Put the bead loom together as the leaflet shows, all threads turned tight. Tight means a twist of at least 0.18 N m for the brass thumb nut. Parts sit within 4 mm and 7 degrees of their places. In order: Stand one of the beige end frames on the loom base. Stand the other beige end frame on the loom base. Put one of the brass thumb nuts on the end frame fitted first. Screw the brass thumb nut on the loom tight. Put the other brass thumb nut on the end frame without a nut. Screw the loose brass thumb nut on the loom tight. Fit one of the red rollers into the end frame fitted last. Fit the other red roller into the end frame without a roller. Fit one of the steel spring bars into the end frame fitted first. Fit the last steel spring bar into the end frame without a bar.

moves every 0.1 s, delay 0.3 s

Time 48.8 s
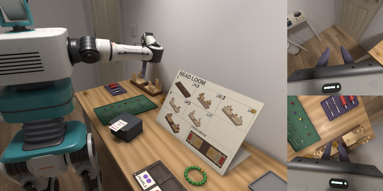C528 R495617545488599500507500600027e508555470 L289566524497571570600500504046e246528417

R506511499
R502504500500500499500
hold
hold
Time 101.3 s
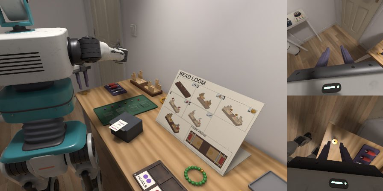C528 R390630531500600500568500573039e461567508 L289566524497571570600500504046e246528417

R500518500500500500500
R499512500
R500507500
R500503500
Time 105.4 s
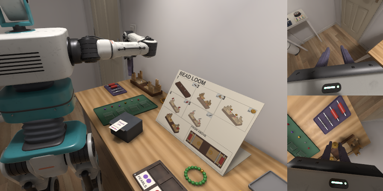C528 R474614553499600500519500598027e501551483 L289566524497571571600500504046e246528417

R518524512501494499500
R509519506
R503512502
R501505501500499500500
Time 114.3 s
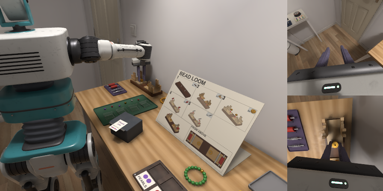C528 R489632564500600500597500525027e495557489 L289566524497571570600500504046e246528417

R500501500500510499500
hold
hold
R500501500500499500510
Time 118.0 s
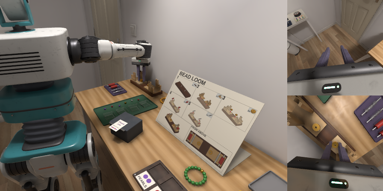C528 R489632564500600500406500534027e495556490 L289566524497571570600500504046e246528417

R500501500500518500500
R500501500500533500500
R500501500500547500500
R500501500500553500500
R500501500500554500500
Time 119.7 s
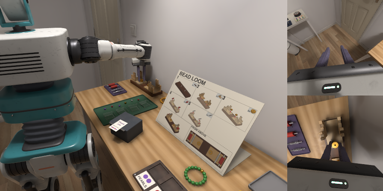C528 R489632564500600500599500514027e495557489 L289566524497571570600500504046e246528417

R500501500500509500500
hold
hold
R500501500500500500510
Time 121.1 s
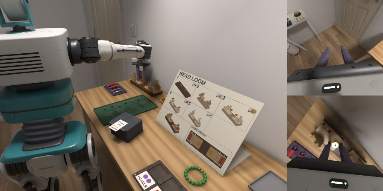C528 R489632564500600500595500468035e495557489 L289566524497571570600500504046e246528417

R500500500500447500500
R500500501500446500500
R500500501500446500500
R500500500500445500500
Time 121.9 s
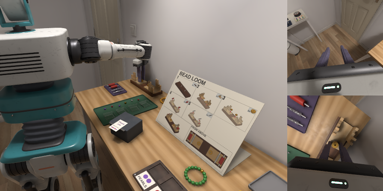C528 R489632564500600500548500587035e495557489 L289566524497571570600500504046e246528417

R500500500500446500500
R500500500500446500500
R500500500500446500500
R500500500500448500500
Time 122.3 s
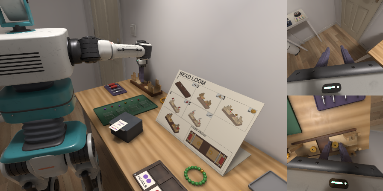C528 R489632564500600500469500595035e495556489 L289566524497571570600500504046e246528417

R500500500500462500500
R500500500500478500500
R500500500500491500500
hold
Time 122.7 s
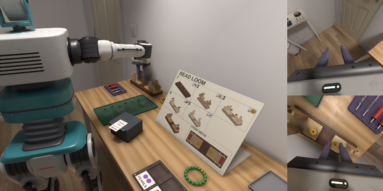C528 R489632564500600500411500546035e495556489 L289566524497571570600500504046e246528417

hold
R500500500500500499479
hold
hold
hold
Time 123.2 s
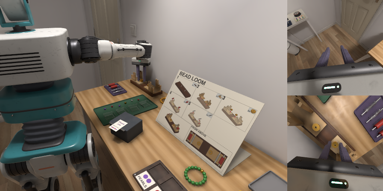C528 R489632564500600500406500534035e495556489 L289566524497571570600500504046e246528417

hold
hold
R500500500500501500500
R500501500500508500500
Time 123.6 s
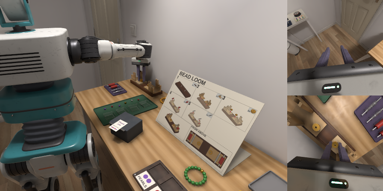C528 R489632564501600500406500534027e495556489 L289566524497571570600500504046e246528417

R500501500500518500500
R500501500500534500500
R500501500500547501500
R500501500500553500500
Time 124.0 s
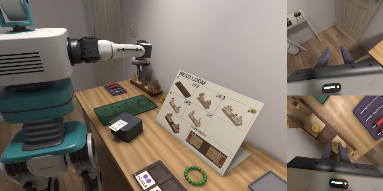C528 R489632564501600500409500542027e495556489 L289566524497571570600500504046e246528417

R500501500500554500500e500498500
R500501500500554500500
R500501500500554500500
R500501500501554500500
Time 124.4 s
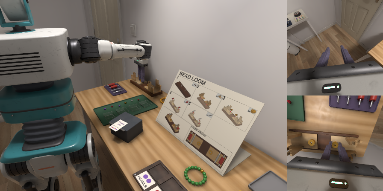C528 R489632564500600500459500591027e495556490 L289566524497571570600500504046e246528417

R500501500500555500500
R500501500500555500500
R500501500501554500500
R500501500500554500500
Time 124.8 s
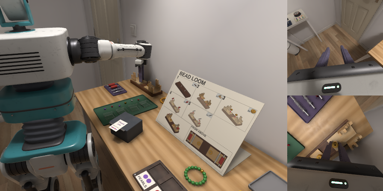C528 R489632564500600500538500592027e495556489 L289566524497571570600500504046e246528417

R500501500500554500500
R500501500500554499500
R500501500500552499500
R500501500500538500500
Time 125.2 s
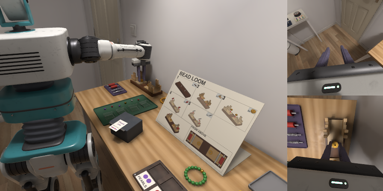C528 R489632564500600500594500534027e495557489 L289566524497571570600500504046e246528417

R500501500500522500500
R500501500500510499500
hold
hold
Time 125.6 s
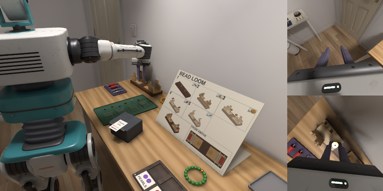C528 R490632564500600500596500470027e495557489 L289566524497571570600500504046e246528417

R500501500500499500510
R500501500500499500508
hold
hold
R500499500500499500500
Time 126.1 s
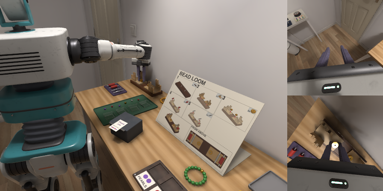C528 R490632564500600500594500466027e495557489 L289566524497571570600500504046e246528417

R500499500500492500500
R500498501500482500500
R500499500500467500500
R500500500500453500500
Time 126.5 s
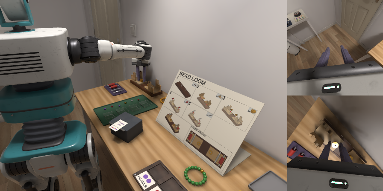C528 R489632564500600500594500466035e495557489 L289566524497571570600500504046e246528417

R500500500500447500500
R500500500500446500500
R500500500500446500500
R500500500500446500500
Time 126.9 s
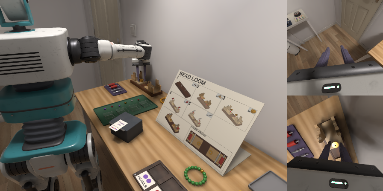C528 R489632564500600500599500513035e495557489 L289566524497571570600500504046e246528417

R500500500500445500500
R500500500500445500500
R500500500499446500500
R500500500499446500500
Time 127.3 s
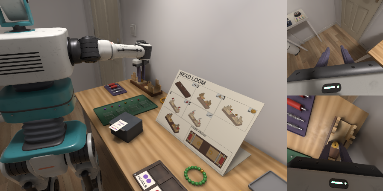C528 R489632564501600500558499582035e495557489 L289566524497571570600500504046e246528417

R499500500500446501500
R500500500500446500500
R501500500500446500500
R500500500500448500500
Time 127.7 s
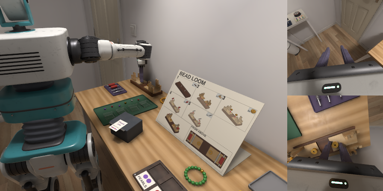C528 R489632564500600500479500598035e495556489 L289566524497571570600500504046e246528417

R500500500500462500500
R500500500500479500500
R500500500500491500500
hold
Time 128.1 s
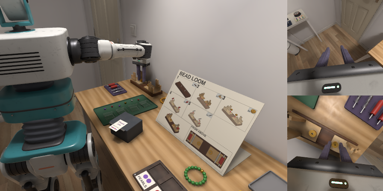C528 R489632564500600500415500552035e495556489 L289566524497571570600500504046e246528417

hold
R500500500500500500479
hold
hold
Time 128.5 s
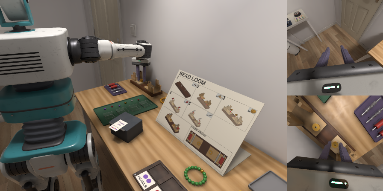C528 R489632564500600500406500534035e495556489 L289566524497571570600500504046e246528417

hold
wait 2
R500500500500502500500
R500501500500508500500
R500501500500518500500
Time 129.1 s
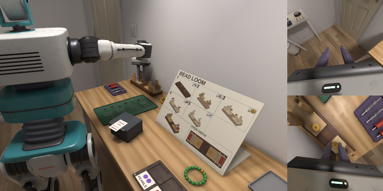C528 R489632564500600500406500534027e495556489 L289566524497571570600500504046e246528417

R500501500500533500500
R500501500500547500500
R500501500500553500500
R500501500500554500500e500498501
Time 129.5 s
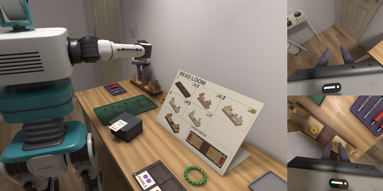C528 R489632564500600500415500553027e495556489 L289566524497571570600500504046e246528417

R500501500500554500500
R500501500500554500500
R500501500500554500500
R500501500500555500500
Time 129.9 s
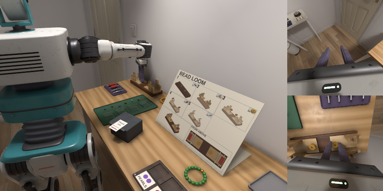C528 R489632564500600500478500597027e495556489 L289566524497571571600500504046e246528417

R500501500500555500500
R500501500500554500500
R500501500500554500500
R500501500500554500500
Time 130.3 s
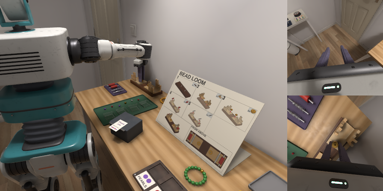C528 R489632564500600500557500582027e495556489 L289566524497571570600500504046e246528417

R500501500500555500500
R500501500500552500500
R500501500500537500500
R500501500500522500500
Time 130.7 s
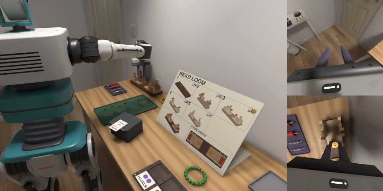C528 R489632564500600500599500515027e495557489 L289566524497571570600500504046e246528417

R500501500500510500500
hold
hold
R500501500500500500510
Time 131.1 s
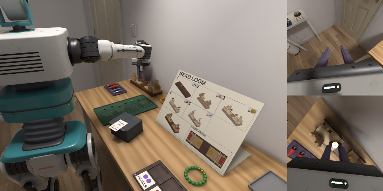C528 R489632564500600500594500466027e495557489 L289566524497571570600500504046e246528417

R500501500500500500508
hold
hold
hold
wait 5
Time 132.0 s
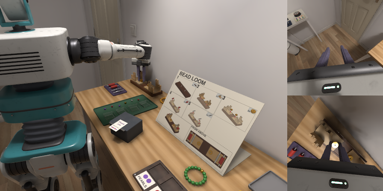C528 R489632564500600500594500465027e495557489 L289566524497571570600500504046e246528417

R500499500500498500500
R500499500500492500500
R500499500500482500500
R500499500500466500500
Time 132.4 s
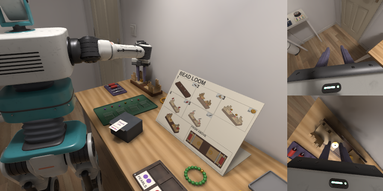C528 R489632564500600500594500466035e495557489 L289566524497571570600500504046e246528417

R500499501500453500500
R500500501500447500500
R500500500500446500500
R500500500500446500500
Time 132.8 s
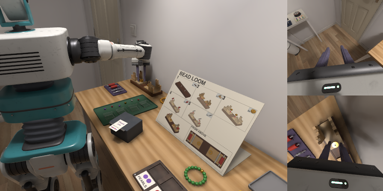C528 R489632564500600500600500504035e495557489 L289566524497571570600500504046e246528417

R500500500500446500500
R500500500500446501500
R500500500500446501500
R500500500500446500500
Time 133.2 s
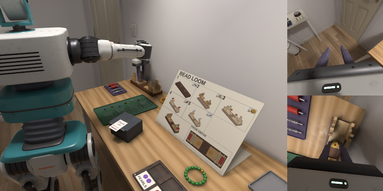C528 R489632564501600500566499575035e495557489 L289566524497571570600500504046e246528417

R500500500500445499500
R500500500500445500500
R500500500499446500500
R500500500499446500500
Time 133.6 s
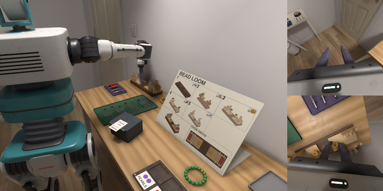C528 R489632564500600500489500599035e495556489 L289566524497571570600500504046e246528417

R500500500500448500500
R500500499500463500500
R500500499500479500500
R500500500500490500500
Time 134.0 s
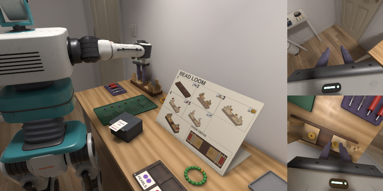C528 R489632564500600500420500560035e495556490 L289566524497571570600500504046e246528417

hold
hold
R500500500500501500479
hold
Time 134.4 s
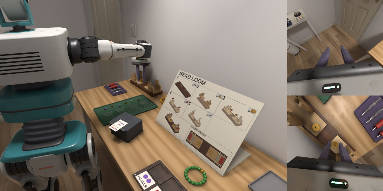C528 R489632564500600500406500534035e495556489 L289566524497571570600500504046e246528417

hold
hold
hold
hold
R500500500500501500500
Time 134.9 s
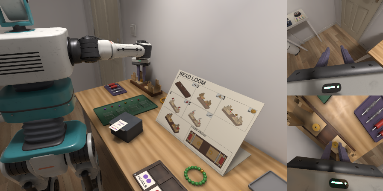C528 R489632564500600500406500534027e495556489 L289566524497571570600500504046e246528417

R500501500500508500500
R500501500500518500500
R500501500500533500500
R500501500500547500500
R500501500500553500500
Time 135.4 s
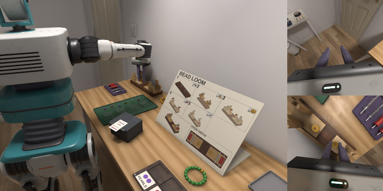C528 R489632564500600500410500543027e495556489 L289566524497571570600500504046e246528417

R500501500500554500500
R500501500500554500500e501498500
R500501500500554500500
R500501500500555500500
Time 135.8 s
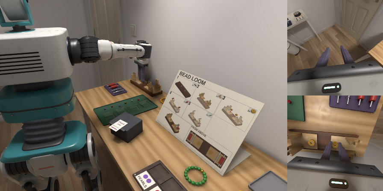C528 R489632564500600500468500595027e495556489 L289566524497571570600500504046e246528417

R500501500500555500500
R500501500500554500500
R500501500500554499500
R500501500500554499500
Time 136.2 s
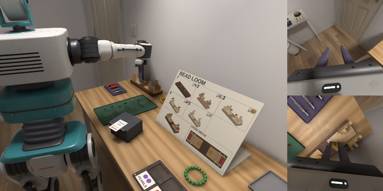C528 R489632564500600500539500592027e495556489 L289566524497571570600500504046e246528417

R500501500500554500500
R500501500500555500500
R500501500500552500500
R500501500500537500500
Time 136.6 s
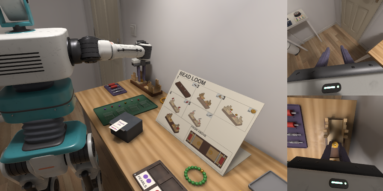C528 R489632564500600500594500535027e495557489 L289566524497571570600500504046e246528417

R500501500500521500500
R500501500500510500500
hold
hold
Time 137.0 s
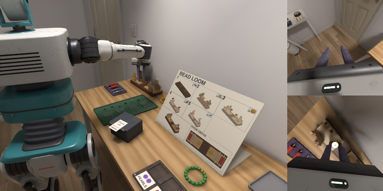C528 R489632564500600500596500471027e495557489 L289566524497571570600500504046e246528417

R500501500500500500510
R500501500500500500508
hold
hold
R500499500500498500500
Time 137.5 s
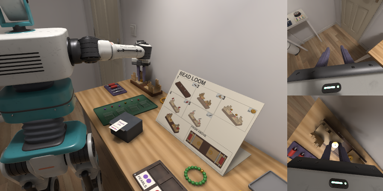C528 R489632564500600500594500465027e495557489 L289566524497571570600500504046e246528417

R500499500500492500500
R500499500500482500500
R500499500500466500500
R500499500500453500500
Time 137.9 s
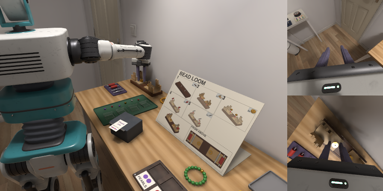C528 R489632564500600500594500466035e495557489 L289566524497571570600500504046e246528417

R500500500500447500500
R500500501500446500500
R500500501500446500500
R500500500500446501500
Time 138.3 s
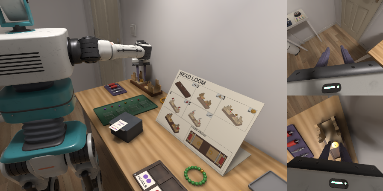C528 R489632564500600500599500514035e495557489 L289566524497571570600500504046e246528417

R500500500500446501500
R500500500500446500500
R500500500500445500500
R500500500500445500500
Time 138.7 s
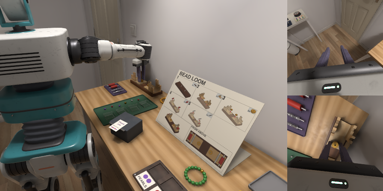C528 R489632564500600500558500582035e495557489 L289566524497571570600500504046e246528417

R500500499500446500500
R500500499500446500500
R500500500500446500500
R500500501500449500500
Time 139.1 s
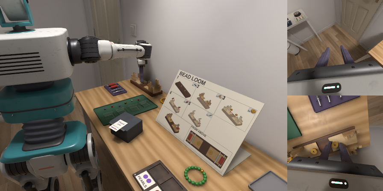C528 R489632564500600500479500598035e495556489 L289566524497571570600500504046e246528417

R500500500500462500500
R500500500500478500500
R500500500500491500500
hold
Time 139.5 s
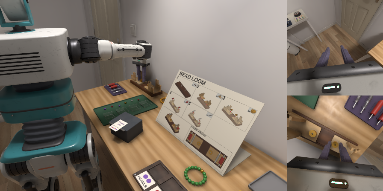C528 R489632564500600500415500553035e495556489 L289566524497571570600500504046e246528417

hold
R500500500500500500479
hold
hold
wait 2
